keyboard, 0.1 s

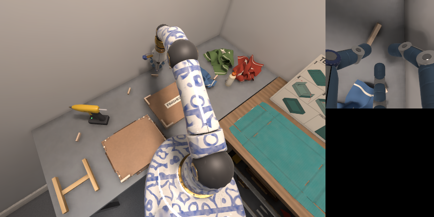R -38 693 695, -16 98 9, 5 -8 100, 28, tips 0 -22 146, 19 11 147, -19 11 147. Base. Head -6 60. Camera 765, 0 87 50, 100 0 0

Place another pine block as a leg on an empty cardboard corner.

-
